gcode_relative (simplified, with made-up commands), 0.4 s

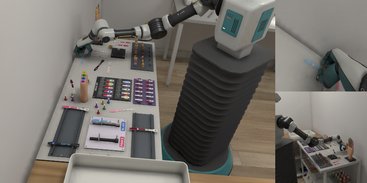R 519 -609 9, -1 0 -100, 76 -65 0, 4, tips 17 33 107, 18 61 108, 6 43 74, -10 40 66, -21 39 60. Base. Camera 1171 579 854, -54 -57 -63, -78 62 11

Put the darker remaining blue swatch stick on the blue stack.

G91 G1 X-0.6 Y0.4 Z-11.8 A0.0 B0.0 C0.0 S4.3
